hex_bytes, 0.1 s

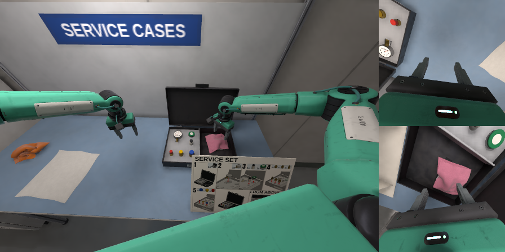R 184 569 486, 2 100 -2, -59 3 80, 72. L -314 500 422, 0 100 1, -96 0 -28, 65. Base. Head -14 46. Camera 722, 0 72 69, 100 0 0

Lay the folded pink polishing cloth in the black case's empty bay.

81882F83F8007FF7345F380080080080080080067C800800800800800
